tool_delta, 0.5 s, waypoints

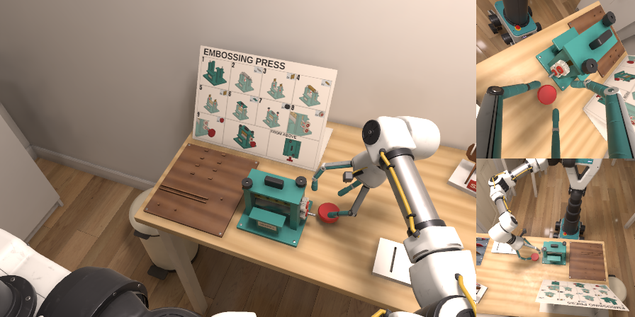R 154 842 588, -45 88 16, 3 -17 99, 73, tips 0 -43 199, 37 21 199, -37 22 200. Base. Camera 936, -7 75 66, 100 9 0

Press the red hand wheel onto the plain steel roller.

R486500519522437516501t500500500i500500500m500500500 B500500500
